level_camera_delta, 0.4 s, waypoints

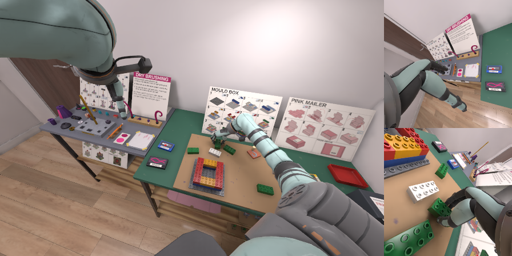R 183 566 501, 0 100 0, -98 0 19, 28, tips 13 18 105, 18 59 105, 3 59 105. L -187 202 301, 0 100 0, 52 0 -86, 81, tips 13 10 103, 18 -89 104, 3 -90 105. Base. Camera 599, 4 67 74, 100 -5 0

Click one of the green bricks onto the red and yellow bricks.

R495472492500511500484t501511497i500492498m500495498 L500500500 B500500500
